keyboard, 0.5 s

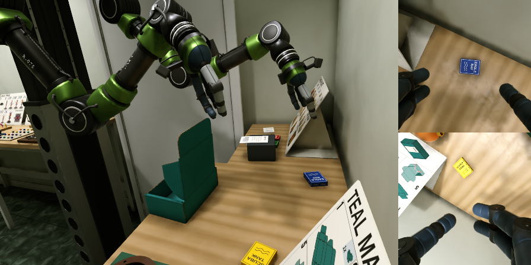R 25 111 481, 29 94 -17, -22 24 95, 20, tips 0 -19 146, 12 18 147, -12 18 146. L 302 198 710, 33 94 4, -5 6 -100, 85, tips 0 52 145, 12 -51 147, -12 -50 147. Base. Camera 1247, -4 31 95, 99 13 0

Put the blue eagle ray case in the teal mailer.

R> d3 f2 s1 L> d3 f2 s1
